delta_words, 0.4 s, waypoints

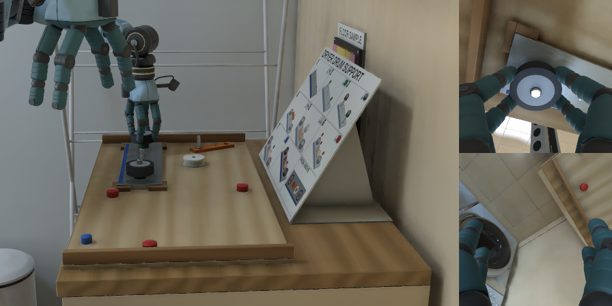R -182 168 840, 0 100 0, 50 0 87, 112, tips 19 -66 131, 19 66 131, -19 66 131, -19 -66 131. L -200 419 1545, 0 100 0, 43 0 -90, 37, tips 19 27 130, 19 -27 130, -19 -28 131, -19 28 130. Base. Camera 473, 0 29 96, 100 -1 0

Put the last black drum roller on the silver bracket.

R right 0 tipaway 0i500500500m500500500 L down 5 tipaway 0 close 15t499485496i502525490m503526490r503474491 B500500500
